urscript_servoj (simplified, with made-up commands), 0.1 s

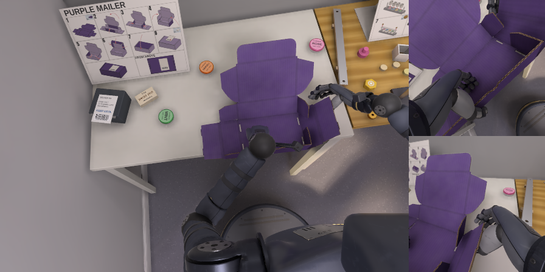R joints 21 48 -37 99 65 -39 37, 535 -174 879, -4 65 -76, 100 3 -3, 49, tips 15 15 125, 21 79 125, 4 79 125, -12 80 122, -28 81 109. L joints 14 13 -42 115 6 -94 34, 413 42 844, -19 3 -98, -96 20 19, 57, tips 16 -11 124, 21 -84 125, 4 -82 125, -12 -77 122, -28 -79 109. Torso joints 751. Base. Camera 137 198 1772, 35 4 -94, -11 -99 -8
right: servoj([0.3617, 0.8335, -0.6428, 1.7330, 1.1370, -0.6725, 0.6431])
right: rq_move(124)
right: set_thumb([0.015, 0.015, 0.125])
right: set_index([0.021, 0.079, 0.125])
right: set_middle([0.004, 0.079, 0.125])
right: set_ring([-0.012, 0.080, 0.122])
right: set_little([-0.028, 0.081, 0.109])
left: servoj([0.2365, 0.2260, -0.7310, 2.0079, 0.0994, -1.6388, 0.5942])
left: rq_move(105)
left: set_thumb([0.016, -0.011, 0.124])
left: set_index([0.021, -0.084, 0.125])
left: set_middle([0.004, -0.082, 0.125])
left: set_ring([-0.012, -0.077, 0.122])
left: set_little([-0.028, -0.079, 0.109])
set_torso([0.751])
set_base([0.000, 0.000, 0.0000])

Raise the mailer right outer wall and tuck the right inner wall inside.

right: servoj([0.4756, 0.7659, -0.6800, 1.5197, 1.4753, -0.7541, 0.3265])
right: rq_move(125)
right: set_thumb([0.015, 0.015, 0.124])
left: servoj([0.2368, 0.2229, -0.7311, 1.9728, 0.1187, -1.6526, 0.5856])
left: rq_move(114)
left: set_thumb([0.016, -0.013, 0.124])
left: set_index([0.021, -0.080, 0.126])
left: set_middle([0.004, -0.081, 0.125])
set_base([0.000, 0.000, -0.0003])
